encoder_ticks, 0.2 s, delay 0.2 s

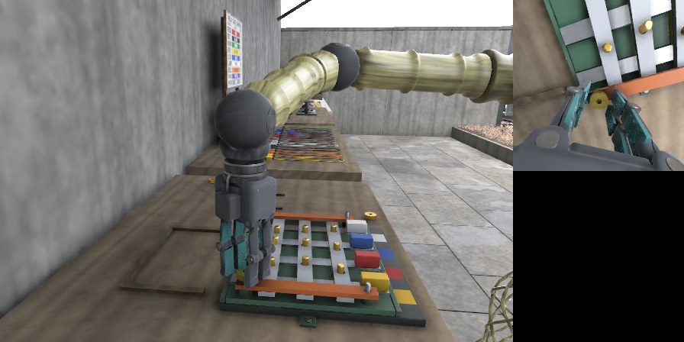R joints 94 9 77 71 98 80 -162, 854 128 72, 0 0 -100, -67 74 0, 38. Torso joints 649. Base. Camera 907 664 373, -13 -96 -26, -99 13 1
3122,2151,2930,2853,3164,2960,206,38,649,0,0,2048

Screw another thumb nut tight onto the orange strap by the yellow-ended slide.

3123,2150,2930,2853,3166,2960,217,0,649,0,0,2048
